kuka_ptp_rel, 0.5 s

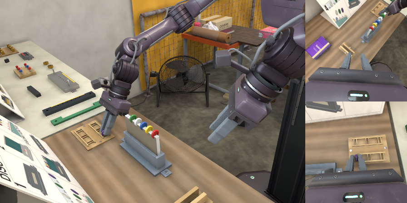R joints 39 37 -44 70 -42 -35 -108, 662 -261 888, 53 6 -85, 12 -99 0, 13. L joints 70 53 -72 107 -62 -12 -92, 546 123 1059, 36 -39 -84, -74 -68 0, 30. Torso joints 838. Base. Camera 870 437 1402, -43 -75 -51, -84 53 -7

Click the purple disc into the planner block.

R: PTP_REL {A1 -0.04, A2 0.64, A3 1.88, A4 2.49, A5 -2.80, A6 -1.60, A7 1.55}
R: GRIP(0.5)
L: PTP_REL {A1 -0.08, A2 0.05, A3 -0.03, A4 0.05, A5 0.10, A6 -0.05, A7 -0.04}
